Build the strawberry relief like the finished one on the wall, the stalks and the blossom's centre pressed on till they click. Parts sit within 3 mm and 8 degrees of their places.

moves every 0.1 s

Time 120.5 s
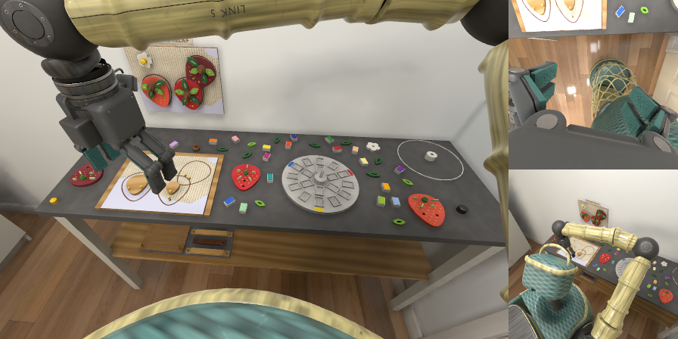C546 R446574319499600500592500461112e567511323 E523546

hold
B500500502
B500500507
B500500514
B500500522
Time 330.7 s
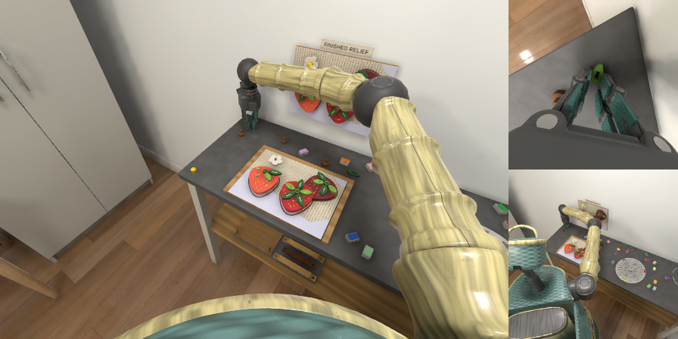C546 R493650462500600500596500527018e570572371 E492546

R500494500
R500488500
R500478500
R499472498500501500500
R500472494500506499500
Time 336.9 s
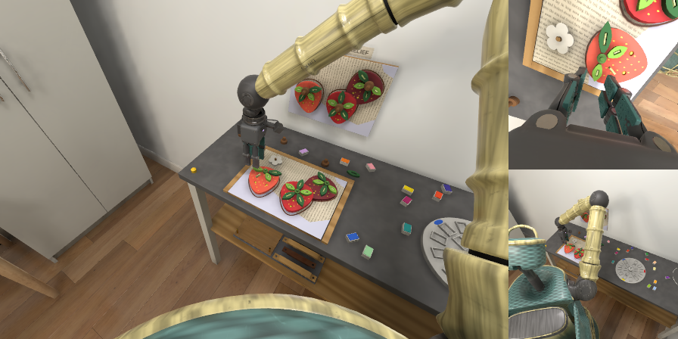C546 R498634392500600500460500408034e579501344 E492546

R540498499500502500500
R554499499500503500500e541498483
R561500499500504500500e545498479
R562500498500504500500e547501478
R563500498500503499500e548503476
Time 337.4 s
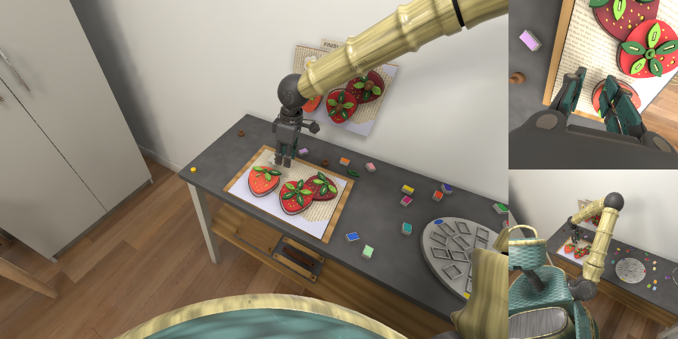C546 R526633391499600500455500410034e602500334 E492546

R564500499499503499500e546505475
R564500498499504499500
R564500498500504499500
R564500498500504499500
R562502499500503499500
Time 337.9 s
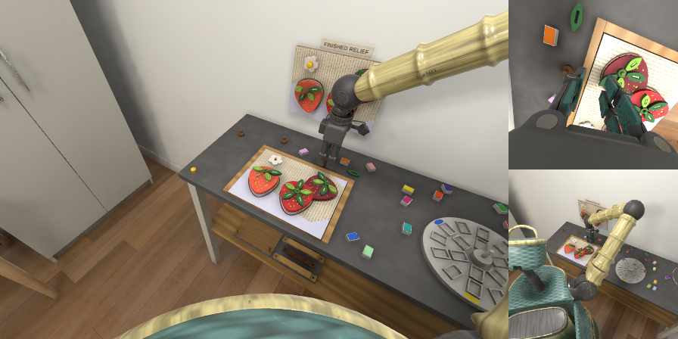C546 R561633390499600500449500414034e628504319 E492546

R560506499500503499500e534512474
R552511499500503499500e525511481
R541515500500503499500
R528514500
R515509500
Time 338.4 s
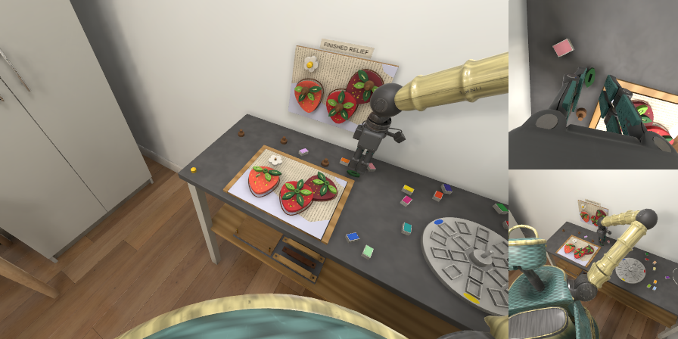C546 R586639390499600500445500416034e642512309 E492546

R506503500
R501500500
hold
hold
hold
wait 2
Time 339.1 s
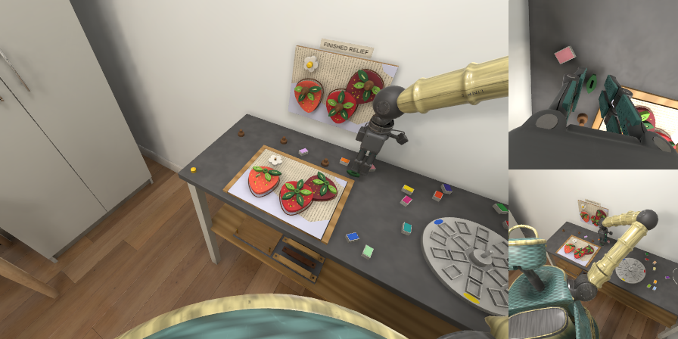C546 R588640390500600500445500416034e642512308 E492546

hold
R499499500
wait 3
R497501501500500500495
R494503503
R490503506
R488504507
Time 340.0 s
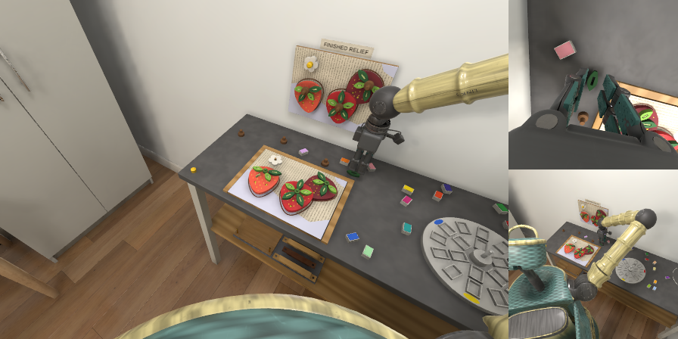C546 R586641391500600500445500416029e640512311 E492546

R488507507
R488510507500501500500
R491512506
R494513503
R498512501
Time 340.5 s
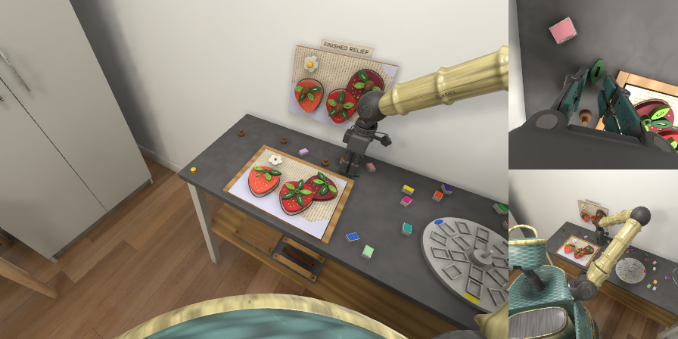C546 R581647395500600500445500417029e636514318 E492546

R499509500
R499505500
R499503500
R500501499
hold
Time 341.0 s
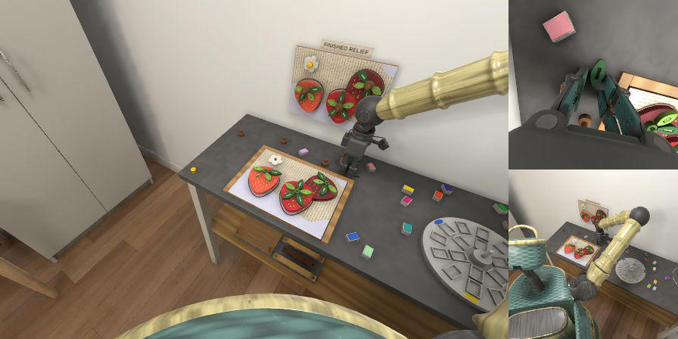C546 R580650395500600500445500417029e635515320 E492546

hold
R500500500500500500485
hold
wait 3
R499500500500500500493
R499500500500500500504
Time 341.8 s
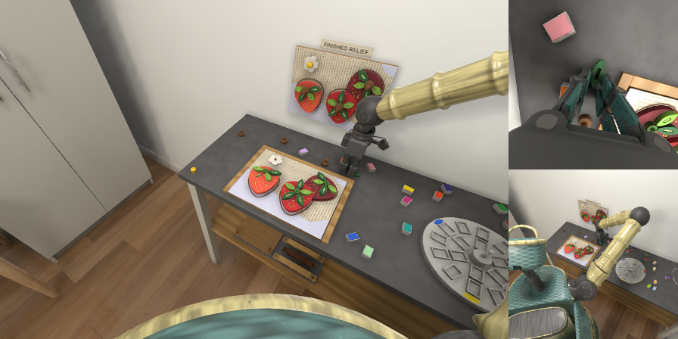C546 R581650395500600500445500417020e635515320 E492546

hold
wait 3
R500494499
R500488499
R499478500
R497471500500499500500
